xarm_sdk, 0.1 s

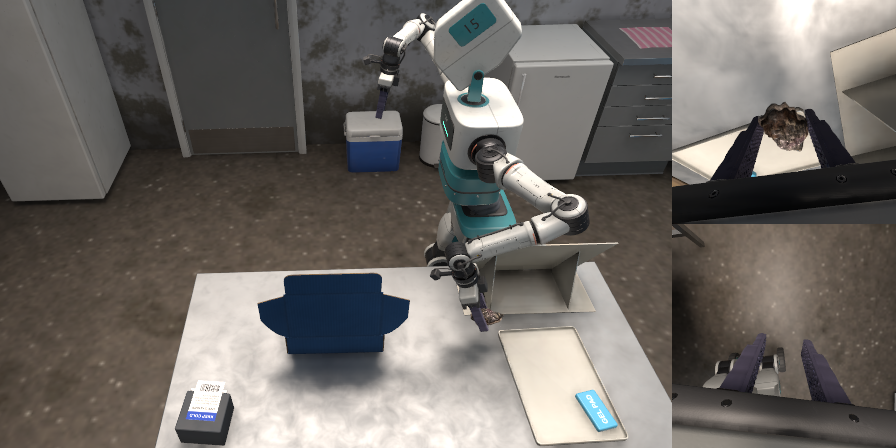R 346 -240 334, 14 -4 -99, -26 -97 0, 50. L 100 572 102, -40 9 -91, -22 -98 -1, 58. Base. Camera 521 1534 1333, 0 -75 -66, -100 1 -2
right.set_servo_cartesian([346.2, -240.2, 334.5, -180.0, -8.2, -14.9])
right.set_gripper_position(330)
left.set_servo_cartesian([99.8, 572.0, 101.6, -179.6, 24.0, -12.4])
left.set_gripper_position(387)
base.move(0.0, 0.0, 0.0)

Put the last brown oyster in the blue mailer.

right.set_servo_cartesian([346.4, -240.0, 334.6, -179.9, -8.2, -14.9])
left.set_servo_cartesian([153.1, 551.7, 117.6, -179.6, 24.0, -19.4])
left.set_gripper_position(362)
